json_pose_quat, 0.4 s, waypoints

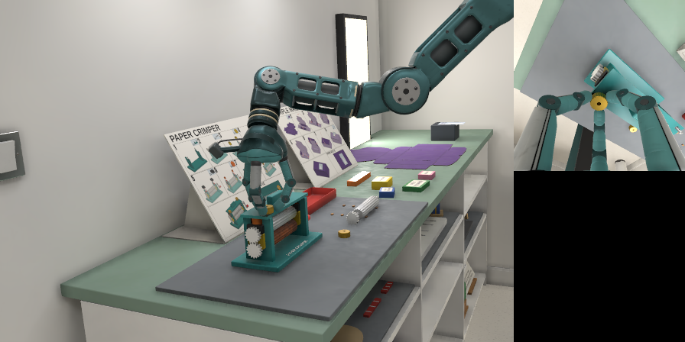R 606 36 999, 0 0 -100, -30 -95 0, 26, tips 0 -22 151, 18 11 152, -18 10 152. Base. Camera 560 1089 1277, 6 -98 -19, -100 -4 -7
{"arm": {"position": [0.606, 0.036, 0.999], "rotation": [0.001, 0.988, -0.154, 0.000], "gripper": 0.026, "thumb": [0.000, -0.022, 0.151], "index": [0.018, 0.011, 0.152], "middle": [-0.018, 0.010, 0.152]}, "base": [0.000, 0.000, 0.000]}

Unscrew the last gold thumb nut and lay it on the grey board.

{"arm": {"position": [0.606, 0.037, 0.998], "rotation": [0.001, 0.824, -0.567, -0.002], "gripper": 0.024, "index": [0.018, 0.010, 0.151], "middle": [-0.017, 0.009, 0.151]}}
